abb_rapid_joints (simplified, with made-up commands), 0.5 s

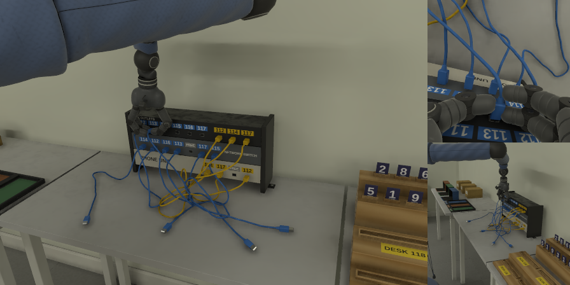R joints 97 34 -106 99 -67 1 56, 817 -117 181, 12 14 -98, -16 98 12, 5, tips 0 -15 158, 15 13 159, -15 14 161. Torso joints 727. Base. Camera -197 -680 624, 87 29 -39, 30 -95 -4
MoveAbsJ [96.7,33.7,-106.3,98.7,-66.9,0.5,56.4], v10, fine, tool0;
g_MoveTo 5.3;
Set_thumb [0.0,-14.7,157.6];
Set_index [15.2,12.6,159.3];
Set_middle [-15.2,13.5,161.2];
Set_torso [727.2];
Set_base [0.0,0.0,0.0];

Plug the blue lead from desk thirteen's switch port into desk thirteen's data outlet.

MoveAbsJ [96.6,32.4,-106.4,95.5,-67.1,1.3,55.1], v30, fine, tool0;
g_MoveTo 0.0;
Set_thumb [0.0,5.1,144.6];
Set_index [15.2,-3.4,150.4];
Set_middle [-15.2,-6.9,149.1];
